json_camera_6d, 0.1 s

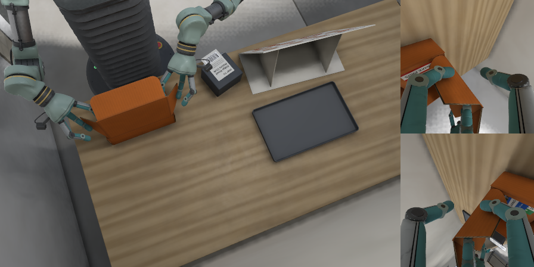R -347 -15 995, 65 56 51, 19 -78 60, 53, tips 0 -35 147, 30 16 146, -29 19 146. L -79 -117 1032, -22 89 41, 78 41 -48, 53, tips 0 35 146, 30 -16 146, -30 -18 147. Base. Camera 1956, 2 -27 -96
{"right": {"position": [-0.347, -0.015, 0.995], "rotation": [-0.736, 0.293, 0.610, 0.190, -0.776, 0.602], "gripper": 0.053, "thumb": [0.000, -0.035, 0.147], "index": [0.030, 0.016, 0.146], "middle": [-0.029, 0.019, 0.146]}, "left": {"position": [-0.079, -0.117, 1.032], "rotation": [0.590, -0.211, 0.779, 0.776, 0.413, -0.476], "gripper": 0.053, "thumb": [0.000, 0.035, 0.146], "index": [0.030, -0.016, 0.146], "middle": [-0.030, -0.018, 0.147]}, "base": [0.000, 0.000, 0.000]}

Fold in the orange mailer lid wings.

{"right": {"position": [-0.345, -0.028, 1.001], "rotation": [-0.660, 0.007, 0.751, 0.562, -0.659, 0.500], "gripper": 0.054, "thumb": [0.000, -0.035, 0.147], "index": [0.030, 0.018, 0.147], "middle": [-0.030, 0.017, 0.147]}, "left": {"position": [-0.090, -0.126, 1.036], "rotation": [0.314, -0.362, 0.878, 0.949, 0.084, -0.305], "gripper": 0.053, "thumb": [0.000, 0.035, 0.147], "index": [0.030, -0.019, 0.147], "middle": [-0.030, -0.018, 0.147]}, "base": [0.000, 0.000, 0.000]}
